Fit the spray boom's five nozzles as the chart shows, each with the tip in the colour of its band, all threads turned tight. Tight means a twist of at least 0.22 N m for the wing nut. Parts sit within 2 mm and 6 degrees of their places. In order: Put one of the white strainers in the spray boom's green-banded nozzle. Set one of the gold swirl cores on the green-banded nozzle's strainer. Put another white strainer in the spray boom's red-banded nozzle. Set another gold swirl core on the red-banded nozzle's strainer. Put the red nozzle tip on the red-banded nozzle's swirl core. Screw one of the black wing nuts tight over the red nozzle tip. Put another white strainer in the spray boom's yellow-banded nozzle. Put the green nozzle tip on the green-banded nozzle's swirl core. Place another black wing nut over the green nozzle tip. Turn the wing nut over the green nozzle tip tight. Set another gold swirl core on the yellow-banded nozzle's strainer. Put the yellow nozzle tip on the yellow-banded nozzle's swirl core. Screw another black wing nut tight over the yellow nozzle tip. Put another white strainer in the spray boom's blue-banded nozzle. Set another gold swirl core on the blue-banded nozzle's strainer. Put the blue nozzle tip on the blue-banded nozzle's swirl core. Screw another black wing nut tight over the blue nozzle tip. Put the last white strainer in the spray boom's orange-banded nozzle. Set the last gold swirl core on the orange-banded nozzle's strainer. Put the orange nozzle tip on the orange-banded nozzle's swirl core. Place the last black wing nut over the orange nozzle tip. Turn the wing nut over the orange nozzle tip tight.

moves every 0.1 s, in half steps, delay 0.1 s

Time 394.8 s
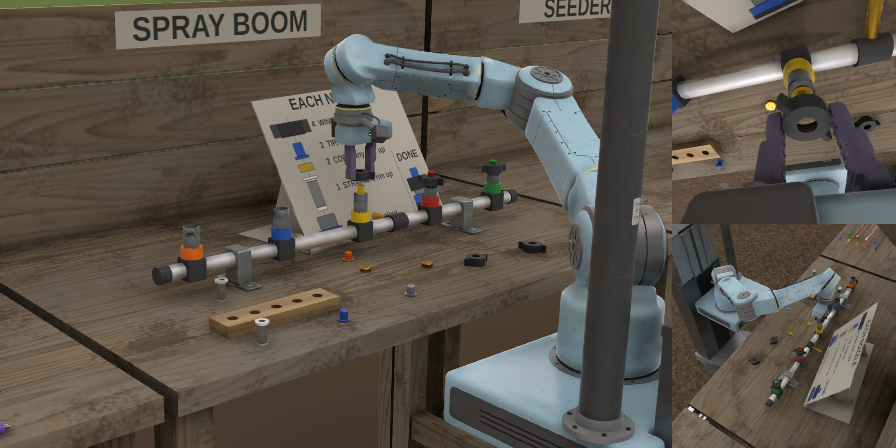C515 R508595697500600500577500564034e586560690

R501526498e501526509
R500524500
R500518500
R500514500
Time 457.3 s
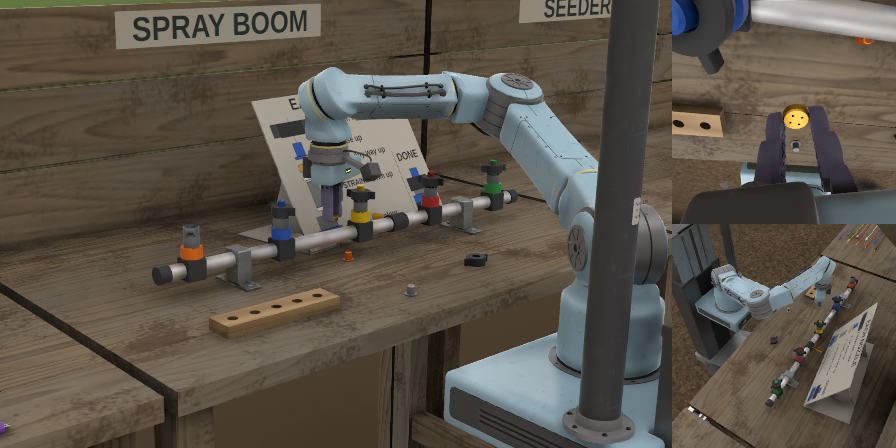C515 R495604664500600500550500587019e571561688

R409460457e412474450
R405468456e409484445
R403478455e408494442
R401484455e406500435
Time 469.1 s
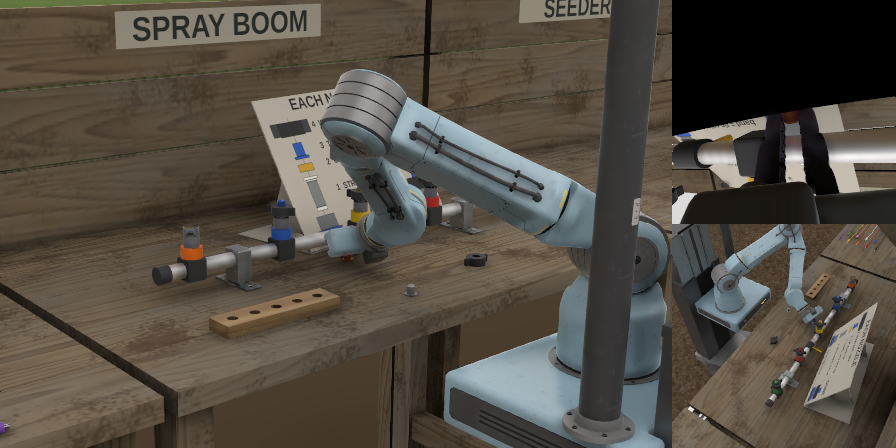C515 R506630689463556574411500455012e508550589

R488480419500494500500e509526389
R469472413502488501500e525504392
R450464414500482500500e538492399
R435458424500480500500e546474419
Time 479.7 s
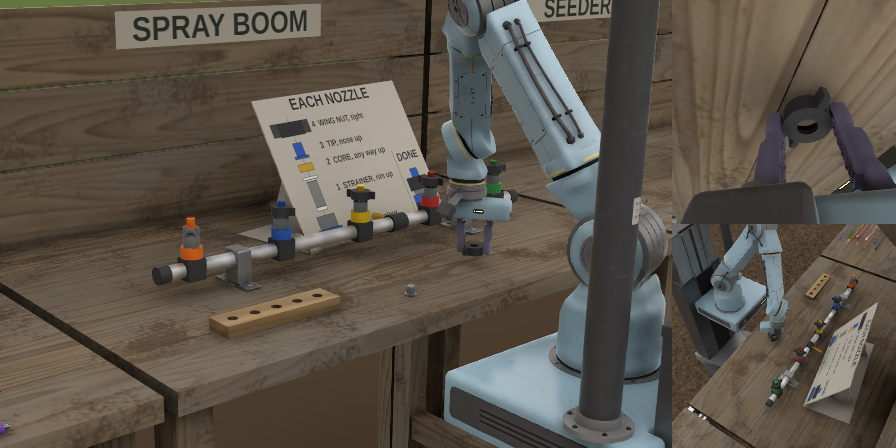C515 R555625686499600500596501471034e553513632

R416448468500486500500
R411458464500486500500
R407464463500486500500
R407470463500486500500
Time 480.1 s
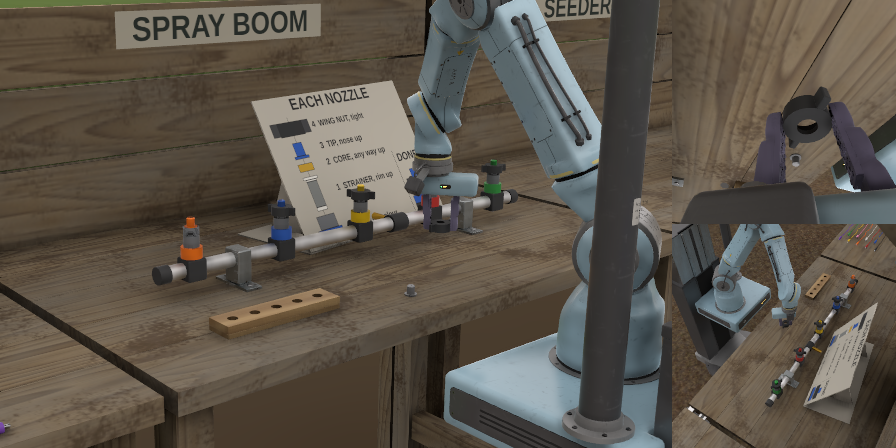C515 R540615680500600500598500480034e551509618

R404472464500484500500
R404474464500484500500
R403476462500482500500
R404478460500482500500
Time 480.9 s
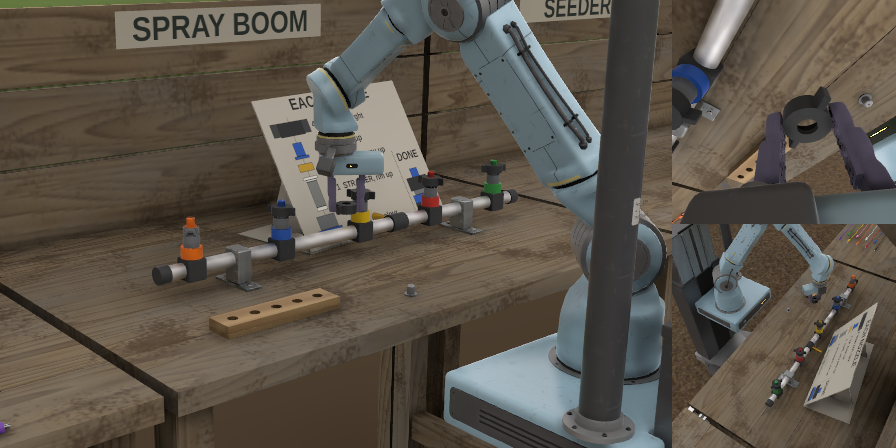C515 R496602663500600500600500505034e541513606

R403482462500484500500
R403484462500484500500
R401484461500484500500
R401486461499484502500
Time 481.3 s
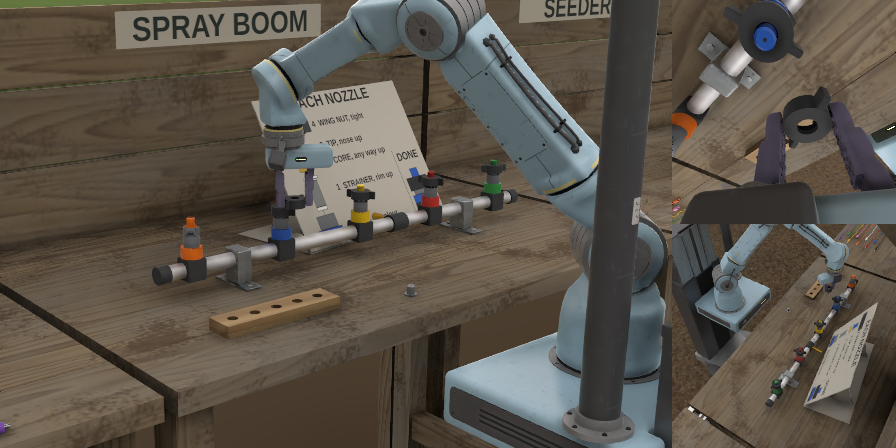C515 R475598654501600500598499518034e532519603

R403486462499484502500
R403488462500486500500
R405492462500488500500
R418496467499490502500
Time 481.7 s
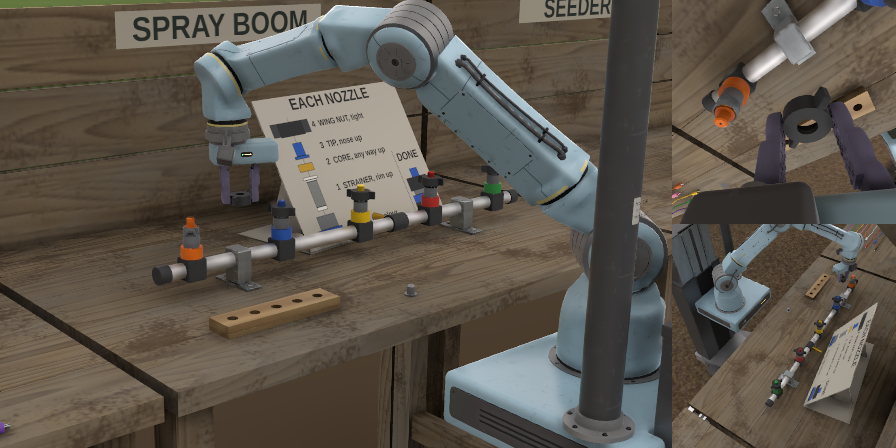C515 R454595646501600500596499529034e522530603

R433502474499492502500
R453506482
R472510488
R491506497
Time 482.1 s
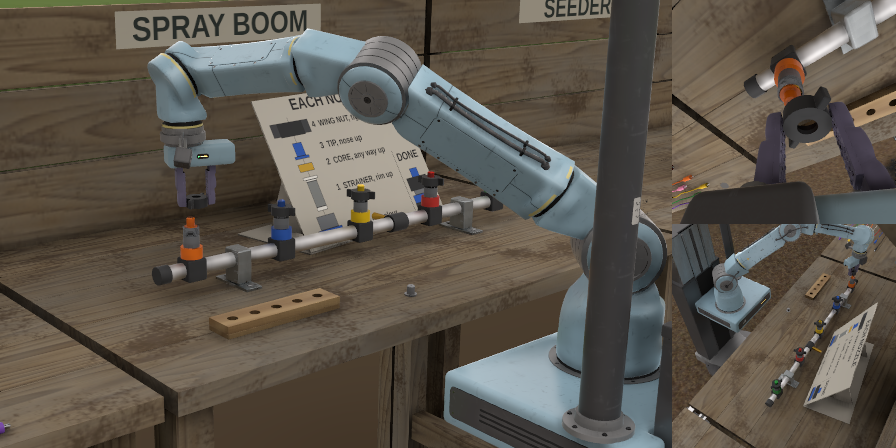C515 R440595641500600500594500534034e513542606

hold
hold
R500500500
hold
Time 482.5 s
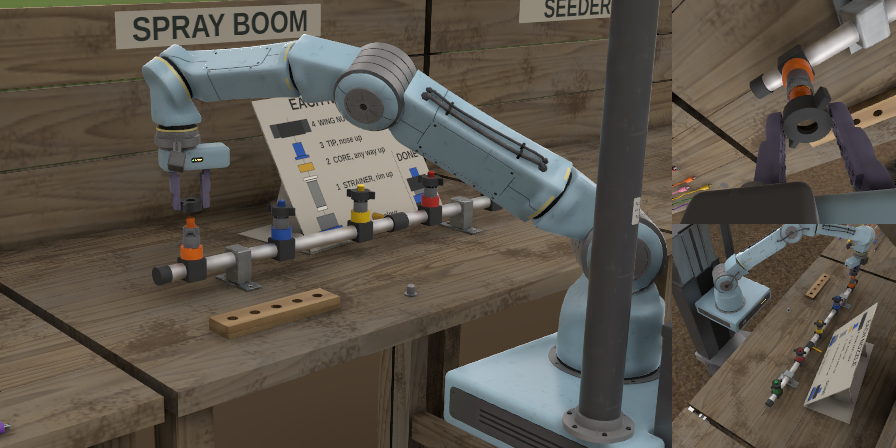C515 R438596640500600499594500534034e512543606

R501508498
R501516498
R499522497
R500526500
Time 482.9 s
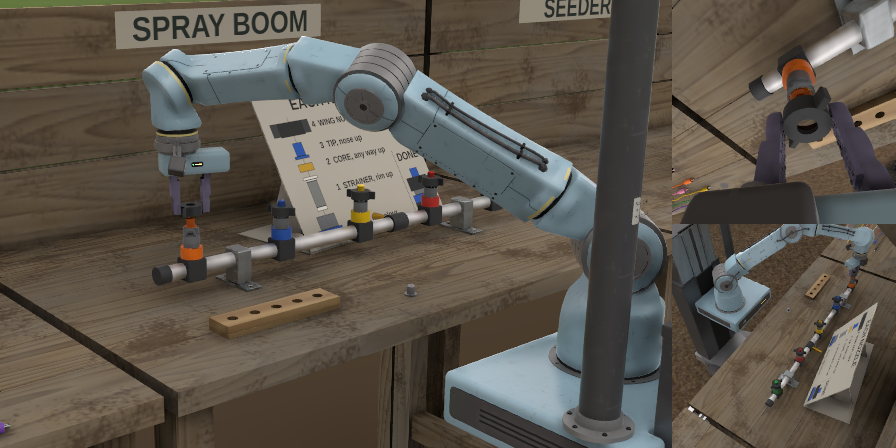C515 R438598640500600500594500534034e512543606

R500524500
R500518500
R500514500
R500512500
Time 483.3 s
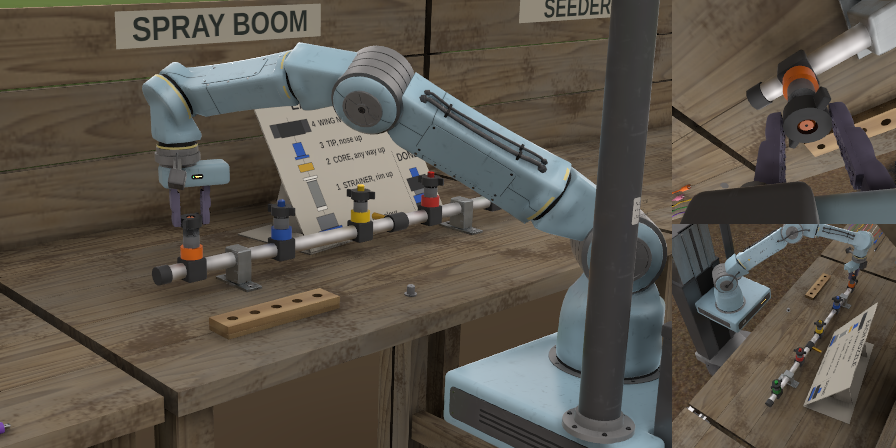C515 R438603640500600500594500534034e511544605

hold
hold
R498506499
R497504497500500500500
R499502497
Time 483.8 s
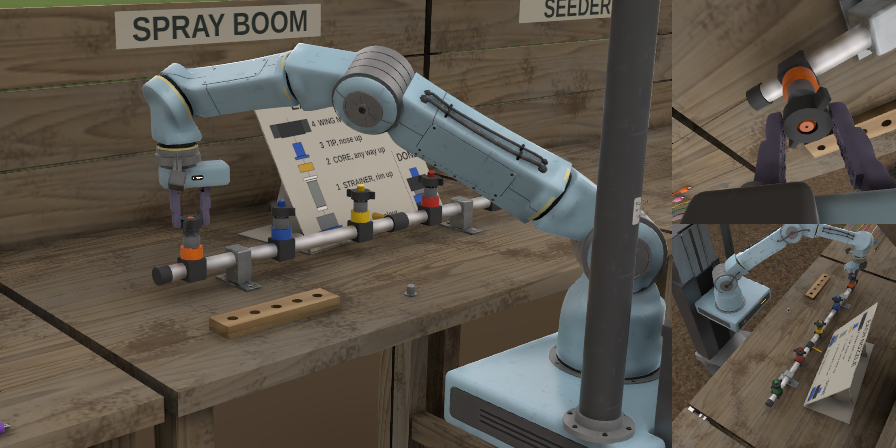C515 R438603640500600500594500534034e511544605

R503502497
R500502500
R497502501
R499502502
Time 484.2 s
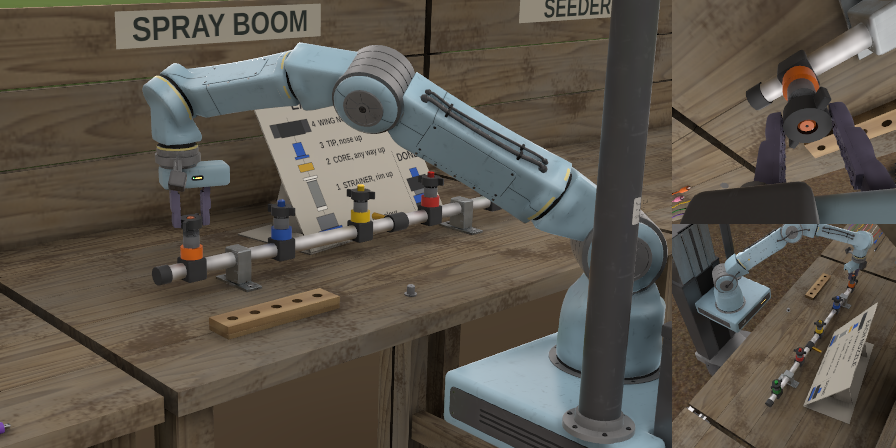C515 R438603639500600500594500534034e511544605

R504502501
R501502503
R499502504
R501502503
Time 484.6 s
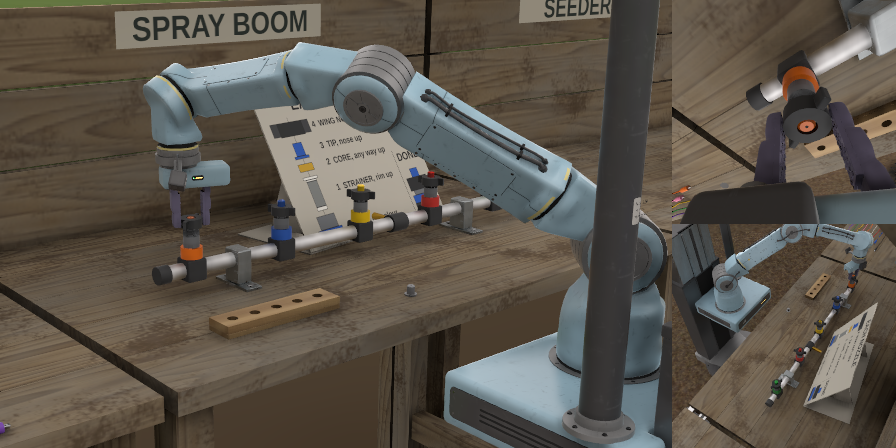C515 R438603640500600500594500534034e511544605

R504502499e501500492
R503500499
R501502498
R501504498
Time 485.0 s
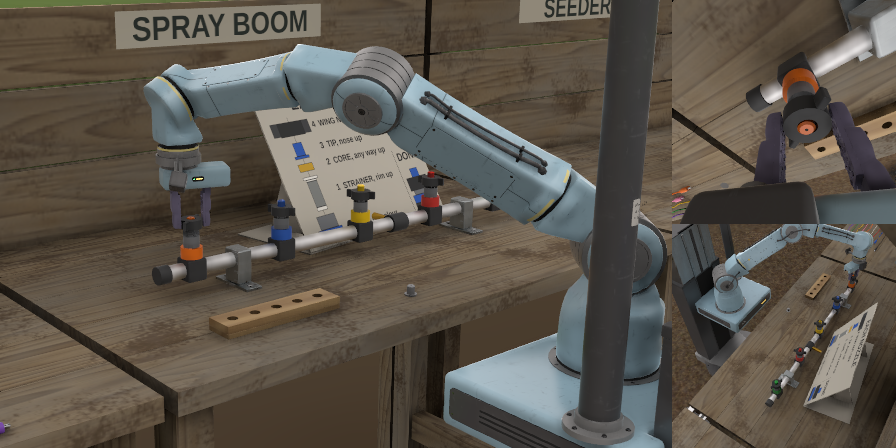C515 R438603640499600500594501534034e511544604

R501506498
hold
hold
R501500498501500498510
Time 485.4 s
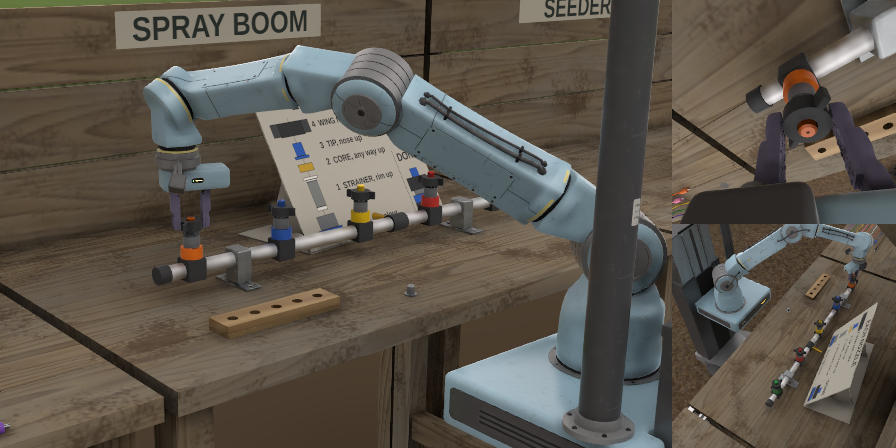C515 R438604640500600500594500534034e511545604

R501500498500500500506
hold
hold
R499500504501500498518
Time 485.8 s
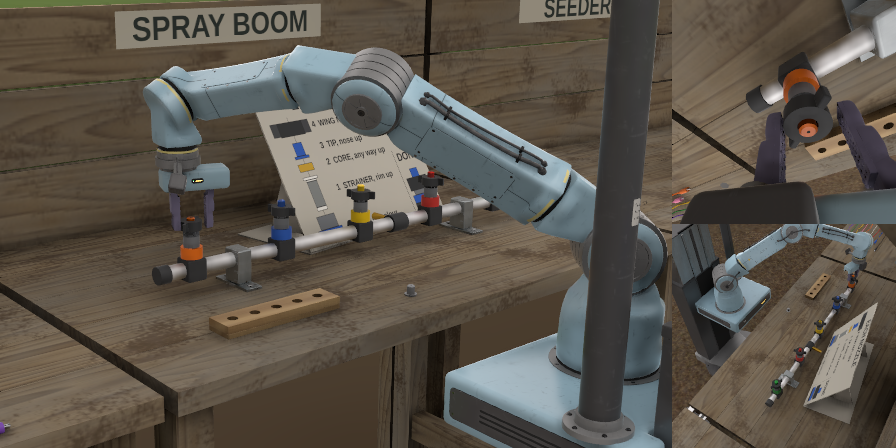C515 R438604640499600500594500534040e511545604

R492500512
R491500525
R500500536
R515498537
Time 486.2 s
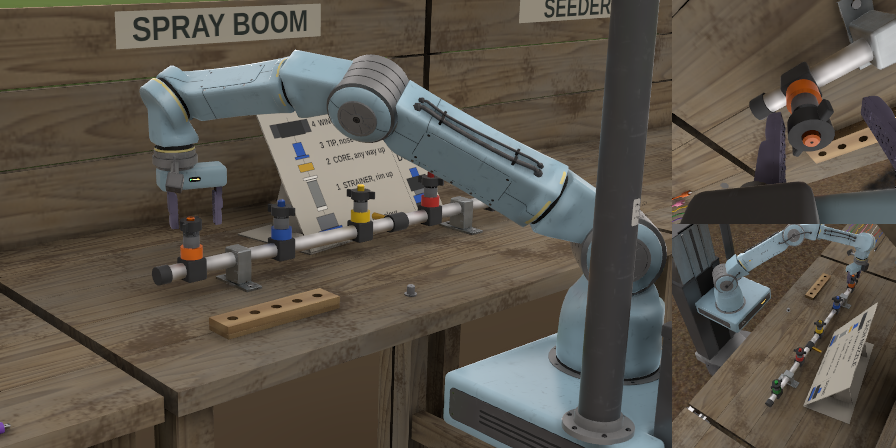C515 R437604643500600501594499534058e510547606

R528500529
R539500516
R545500505
R539500491500500500500
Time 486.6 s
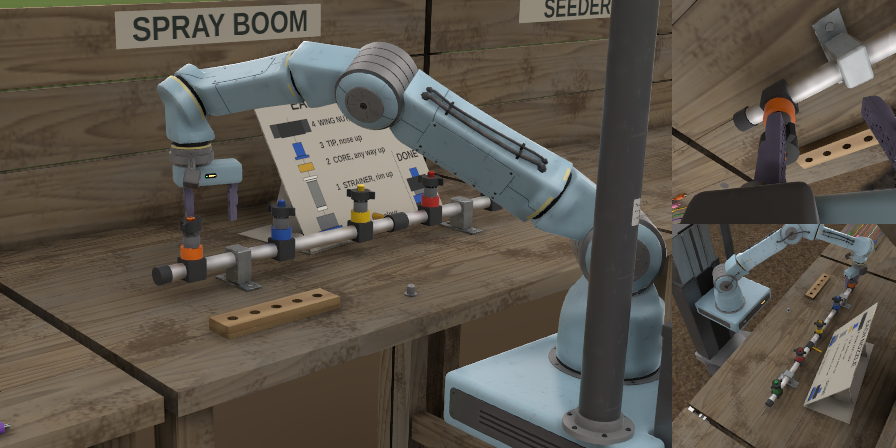C515 R442604648500600500594500534058e513543608

R533498478
R523498466
R516500459
R504500457
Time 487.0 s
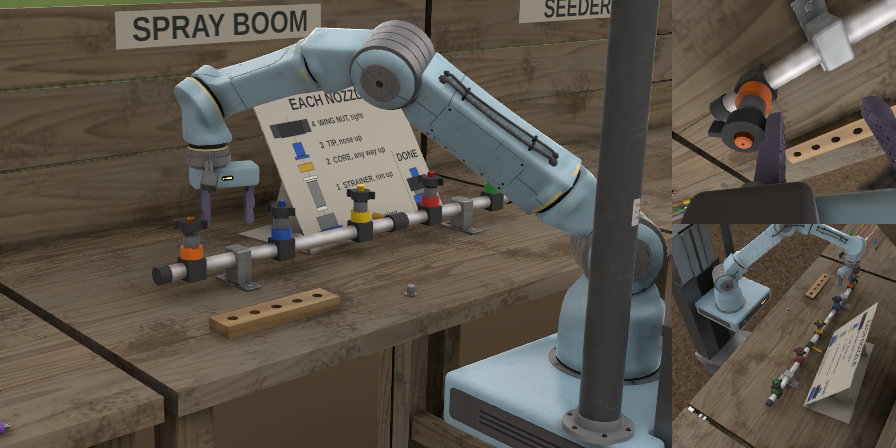C515 R449604644500600500594500534058e517535603

R489500458
R473500467
R462502476
R457502489
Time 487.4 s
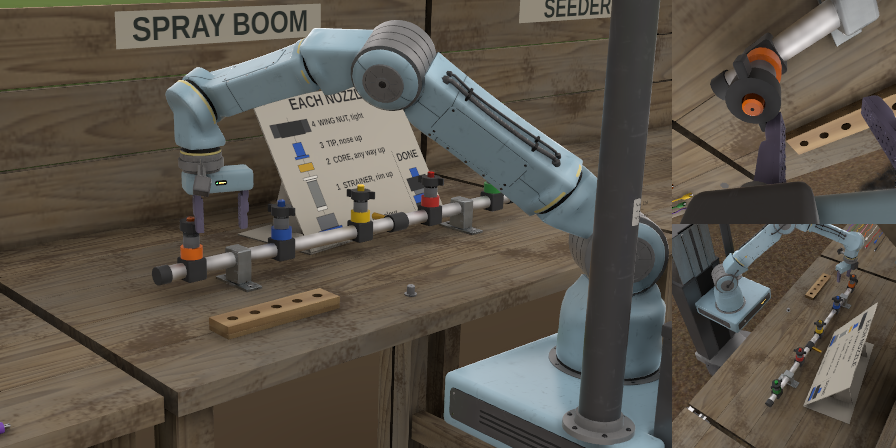C515 R447604636500600500594500534058e517535599

R456502504
R463502521
R474502533
R484502539
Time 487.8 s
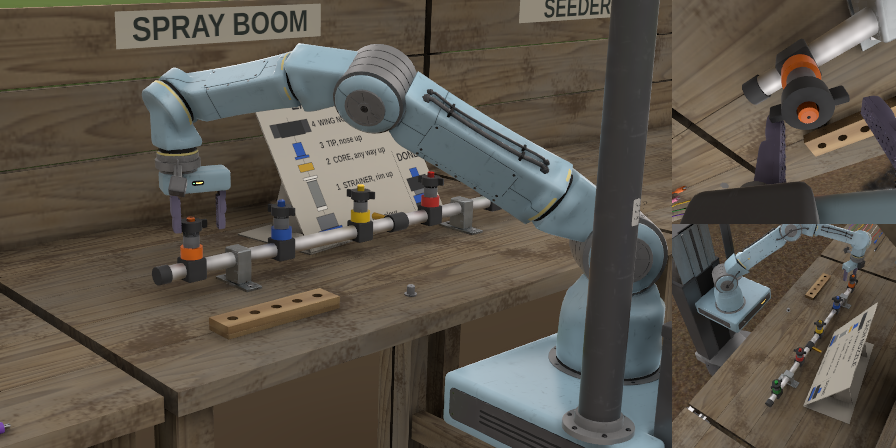C515 R438604637500600500594499534058e512543602

R493502544
R506500544
R521500537
R535500527
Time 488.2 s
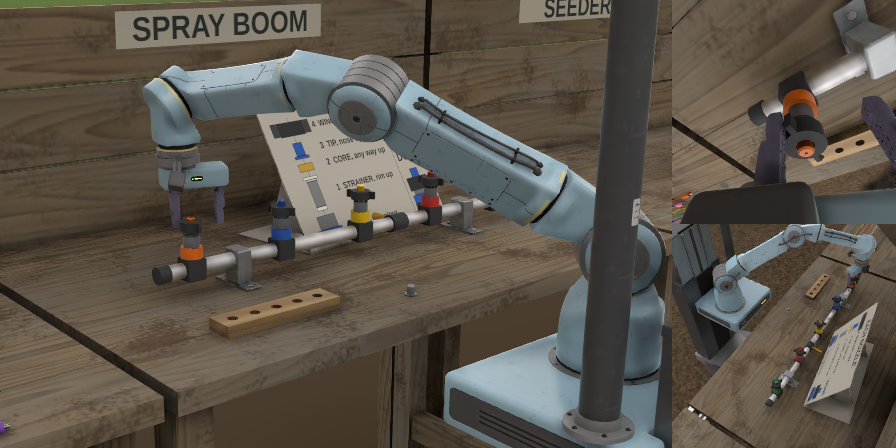C515 R437605646500600500594500534058e510547609

R542500515
R542498500
R538498484e521462469
R531500471
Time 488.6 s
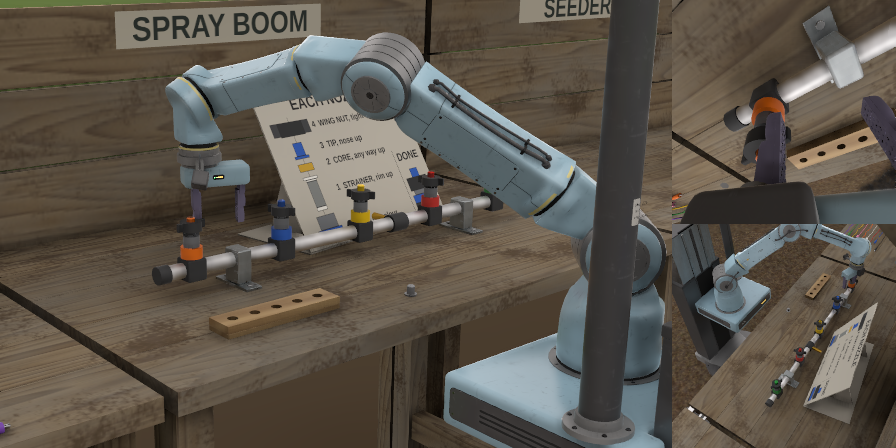C515 R446605648500600500594500534058e515540608

R521500463
R510500459
R498500457
R482500460
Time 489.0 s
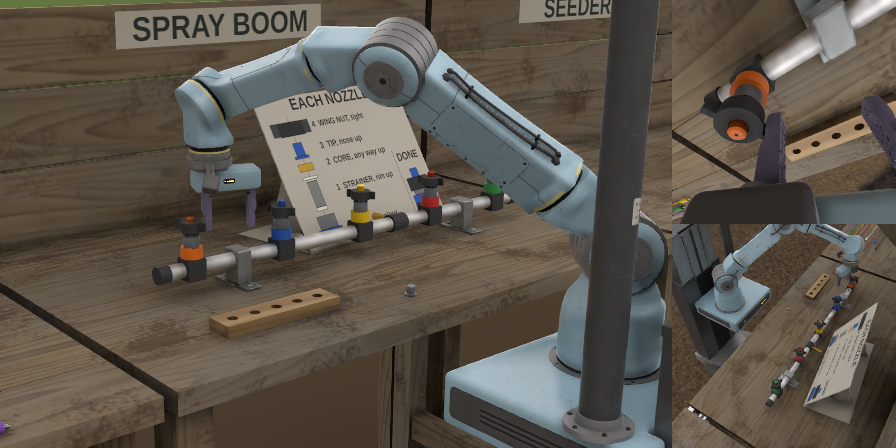C515 R450605641500600500594500534058e518534601

R468500470
R460502482
R455502495
R460502511
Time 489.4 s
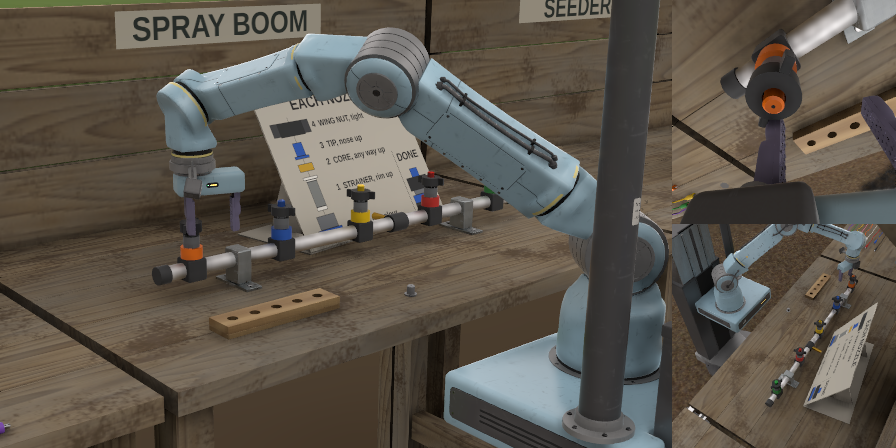C515 R443605634500600500594500534058e515537599

R468502525
R479500537
R484500541
R496502541
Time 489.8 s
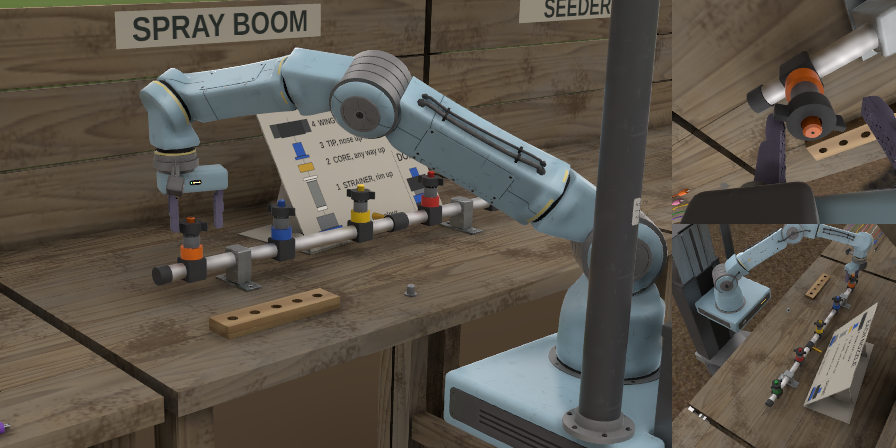C515 R437605640500600500594500534058e510545604

R511502542
R528500535
R538498524
R544498509
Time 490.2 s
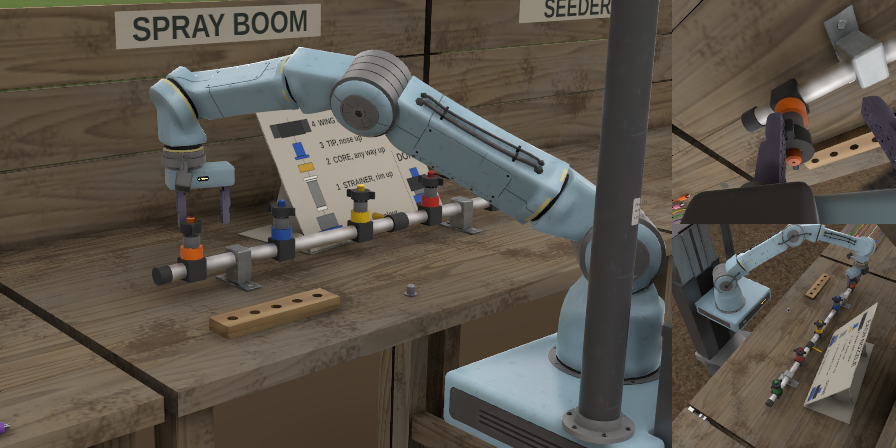C515 R440605648500600500594500534058e511546609

R542500494
R537500479
R526500469
R516500461
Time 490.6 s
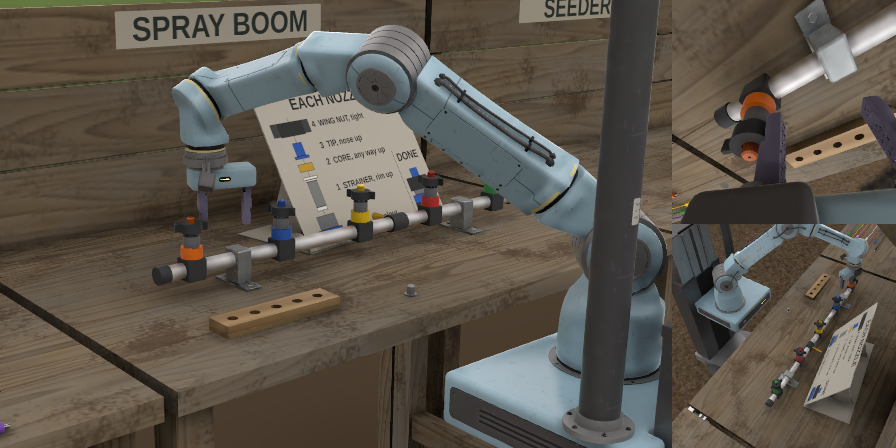C515 R448605646500600500594500534058e516537606

R506500458
R494500458e499500472
R477500462e488514479
R465500473e480524491
